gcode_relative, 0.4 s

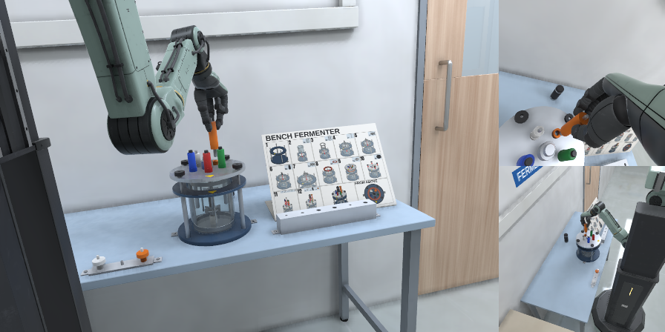R 263 474 328, 0 0 -100, 49 87 0, 16, tips 19 38 148, 31 73 150, 8 73 149, -13 52 67. Base. Camera 195 -532 439, 17 96 -24, 98 -19 -8

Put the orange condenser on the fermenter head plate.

G91 G1 X-2.6 Y0.7 Z-0.1 A0.0 B0.0 C0.0 S1.2
